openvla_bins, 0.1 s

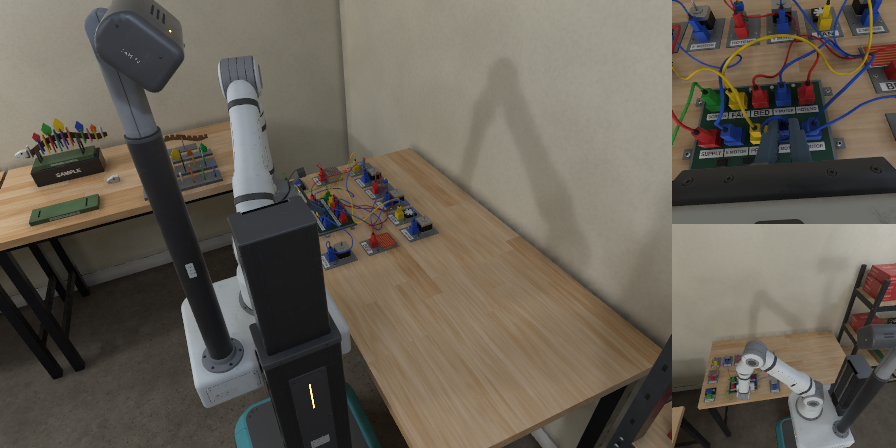R -55 -50 1500, 73 34 60, 38 53 -76, 11. Base. Camera 910, -7 -80 -60

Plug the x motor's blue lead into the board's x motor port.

129 129 130 128 128 128 0 128 128 128
